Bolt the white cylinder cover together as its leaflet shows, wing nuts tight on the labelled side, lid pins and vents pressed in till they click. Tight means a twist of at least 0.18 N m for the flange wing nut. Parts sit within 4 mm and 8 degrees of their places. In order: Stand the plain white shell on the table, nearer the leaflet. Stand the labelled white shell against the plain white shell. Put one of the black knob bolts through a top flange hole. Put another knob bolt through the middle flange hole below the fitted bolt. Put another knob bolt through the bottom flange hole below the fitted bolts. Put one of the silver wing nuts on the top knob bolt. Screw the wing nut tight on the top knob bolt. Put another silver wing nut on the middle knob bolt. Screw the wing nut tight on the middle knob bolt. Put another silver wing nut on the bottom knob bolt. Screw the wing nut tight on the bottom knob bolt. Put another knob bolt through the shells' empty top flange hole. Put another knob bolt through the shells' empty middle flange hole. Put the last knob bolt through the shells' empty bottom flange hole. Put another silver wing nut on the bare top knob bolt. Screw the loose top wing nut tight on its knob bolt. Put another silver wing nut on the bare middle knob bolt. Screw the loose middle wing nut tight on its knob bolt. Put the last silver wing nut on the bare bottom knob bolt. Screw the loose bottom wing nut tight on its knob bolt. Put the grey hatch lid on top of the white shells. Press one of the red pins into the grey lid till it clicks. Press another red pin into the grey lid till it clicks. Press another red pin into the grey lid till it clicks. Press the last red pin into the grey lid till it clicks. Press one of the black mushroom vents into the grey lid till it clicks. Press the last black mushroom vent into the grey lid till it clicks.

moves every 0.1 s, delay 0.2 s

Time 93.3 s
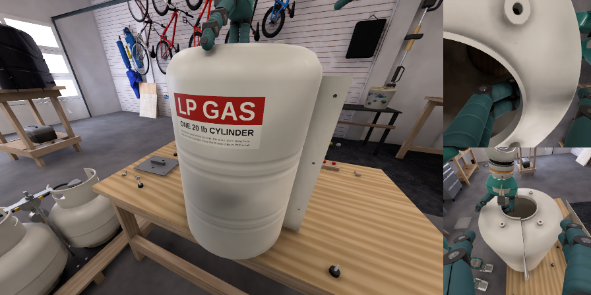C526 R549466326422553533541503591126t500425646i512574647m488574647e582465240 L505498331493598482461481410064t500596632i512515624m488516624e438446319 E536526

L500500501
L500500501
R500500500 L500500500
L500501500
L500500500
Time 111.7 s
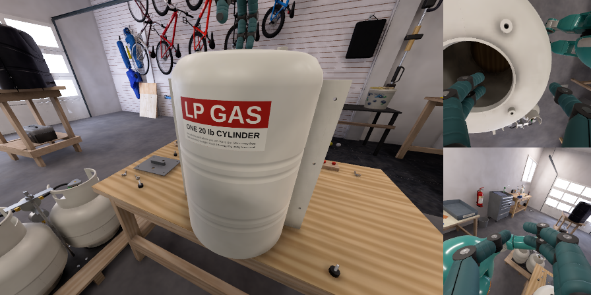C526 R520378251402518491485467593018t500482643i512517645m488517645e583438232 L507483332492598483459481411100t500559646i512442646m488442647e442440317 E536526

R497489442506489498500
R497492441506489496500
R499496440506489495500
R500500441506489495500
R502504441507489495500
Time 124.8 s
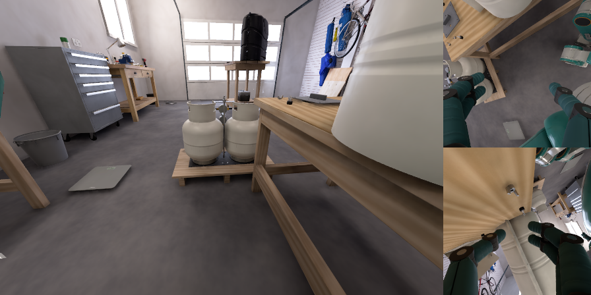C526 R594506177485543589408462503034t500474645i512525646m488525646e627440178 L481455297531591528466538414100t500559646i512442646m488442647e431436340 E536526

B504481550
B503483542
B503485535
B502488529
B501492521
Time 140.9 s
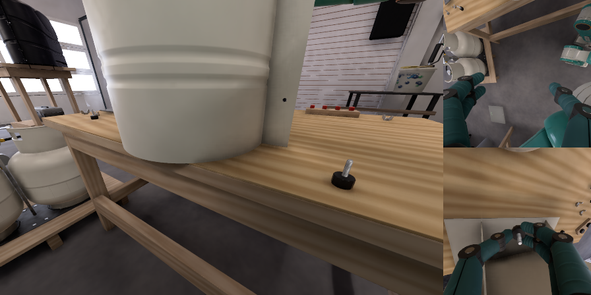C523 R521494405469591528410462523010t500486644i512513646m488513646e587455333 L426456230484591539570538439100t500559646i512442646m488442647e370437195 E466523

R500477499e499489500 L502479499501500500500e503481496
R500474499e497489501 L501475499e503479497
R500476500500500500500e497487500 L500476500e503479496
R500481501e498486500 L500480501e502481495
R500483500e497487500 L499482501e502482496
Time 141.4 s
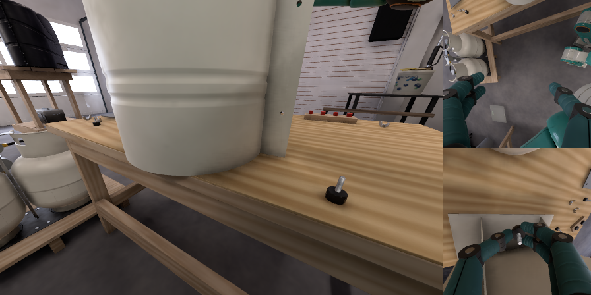C523 R520492405469591529410462523010t500486644i512513646m488513646e586458334 L426454230484591539570538440100t500559646i512442646m488442647e371437194 E466523

R500485501e498487500 L499484501499500500500e501484495
R499493501e498492500 L499490501e501489495
hold
R500501500 L500500500
hold
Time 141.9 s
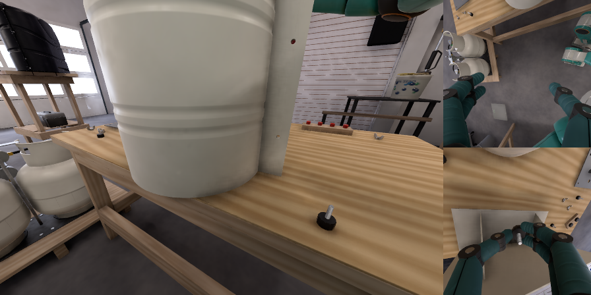C523 R520494406469591529410462523010t500486644i512513646m488513646e585462334 L426456231484591538570538439100t500559646i512442646m488442647e372439192 E466523

hold
hold
hold
B500502498
R500500500 L500500500 B500504496
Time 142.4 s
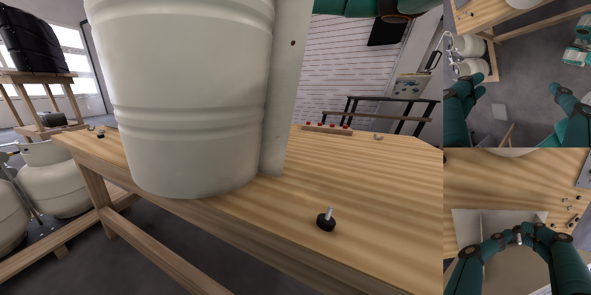C523 R520494406469591529410462523010t500486644i512513646m488513646e585462334 L426456231484591539570538439100t500559646i512442646m488442647e372439192 E466523

B500505494
B500507492
R500500500 B500509490
B500510488
B500512486
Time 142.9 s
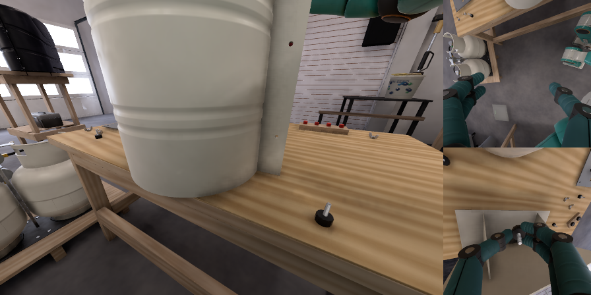C523 R520494406469591529410462523010t500486644i512513646m488513646e584462334 L426456231484591539570538439100t500559646i512442646m488442647e372439191 E466523

B499514484
B499515482
B500517480
B500519479
B500520477
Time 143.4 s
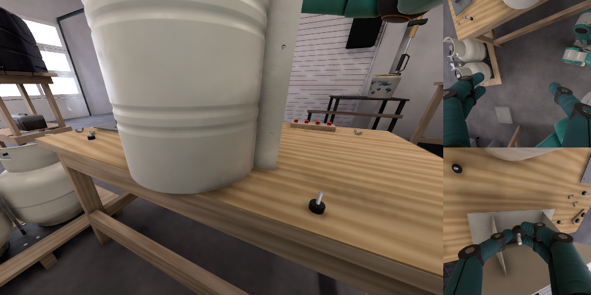C523 R520494406469591529410462523010t500486644i512513646m488513646e584462335 L426456231484591539570538439100t500559646i512442646m488442647e373439191 E466523

B500522475
B500523473
B500524472
B500526471
B500527469
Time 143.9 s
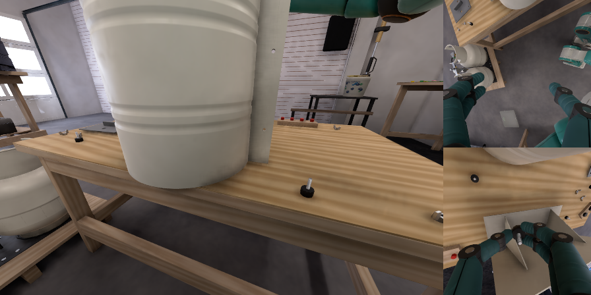C523 R520494406469591529410462523010t500486644i512513646m488513646e584462335 L426456231484591539570538439100t500559646i512442646m488442647e373439191 E466523

B500528467
B500530465
B500531465
B501532463
Rt500527486i500476488m500477488 B501533462
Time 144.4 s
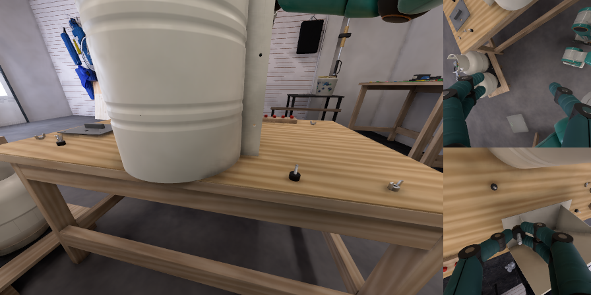C523 R520494406469591529410462523010t500486644i512513646m488513646e584462336 L426456231484591538570538439100t500559646i512442646m488442647e374439191 E466523

B500534461
B500535460
B500535459
B501537457
B501537457
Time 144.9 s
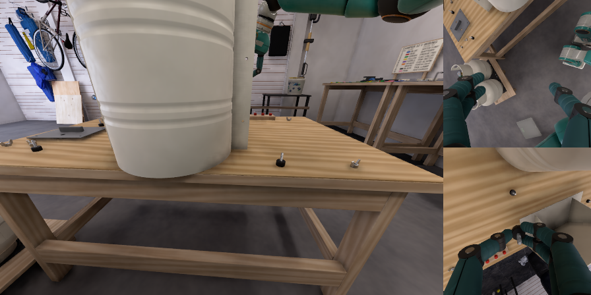C523 R520494406469591529410462523010t500486644i512513646m488513646e584462336 L426456231484591539570538439100t500559646i512442646m488442647e374439191 E466523

B501538457
B500539456
R500500500500500499500 B500539455
B501539454
B501540454
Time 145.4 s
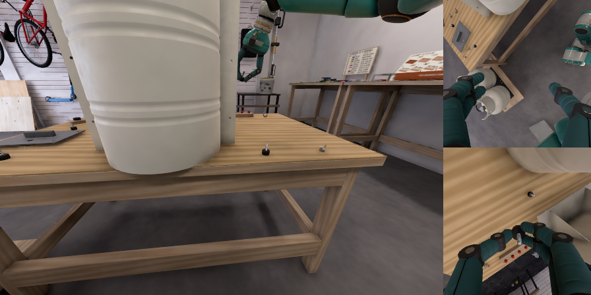C523 R520494406469591529410462523010t500486644i512513646m488513646e584462336 L426456231484591538570538439100t500559646i512442646m488442647e374439191 E466523

B501540454
B500540454
B500540453
B501540453
B501541454
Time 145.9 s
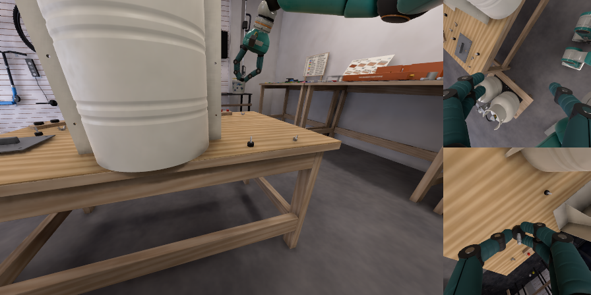C523 R520494406469591529410462523010t500486644i512513646m488513646e584462337 L426456231484591538570538439100t500559646i512442646m488442647e374439190 E466523

B501540454
B501540454
B501539454
B500539455
B500539456
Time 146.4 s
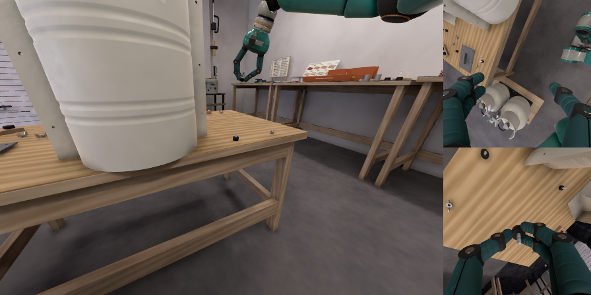C523 R520494406469591529410462523010t500486644i512513646m488513646e584462337 L426456231484591538570538439100t500559646i512442646m488442647e374439190 E466523

B500539456
B501538456
B501537457
B501536458
B500535459
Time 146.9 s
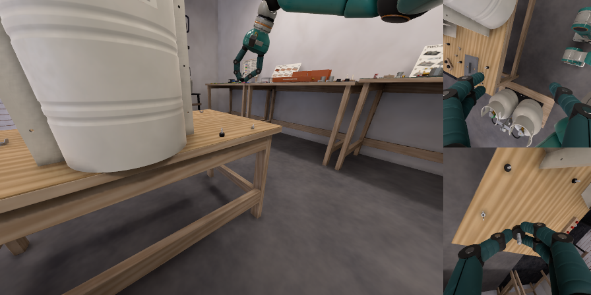C523 R520494406469591529410462523010t500486644i512513646m488513646e584462336 L426456231484591539570538439100t500559646i512442646m488442647e374439191 E466523

B500535460
B500534461
B500533462
B500532463
B501531465
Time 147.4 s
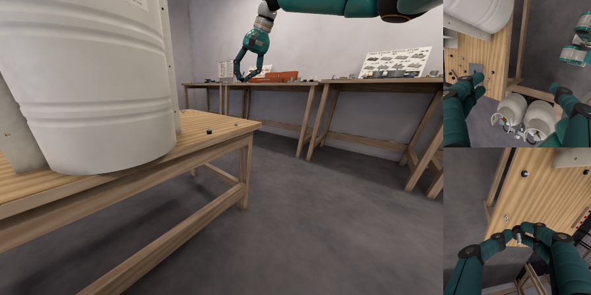C523 R520494406469591529410462523010t500486644i512513646m488513646e584462336 L426456231484591539570538439100t500559646i512442646m488442647e374439191 E466523

B501529467
B500528467
B500526469
B500526470
B500524472
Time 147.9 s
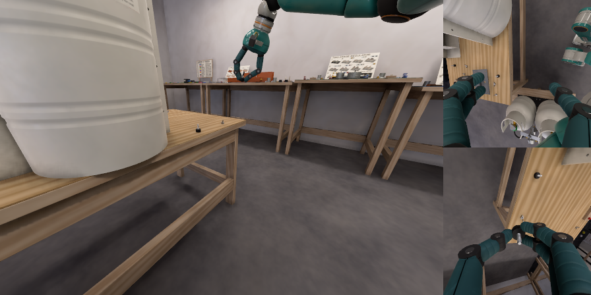C523 R520494406469591529410463523010t500486644i512513646m488513646e584462336 L426456231484591538570538439100t500559646i512442646m488442647e373439191 E466523

B500523474
B500522475
B500520477
B500518479
B499516481
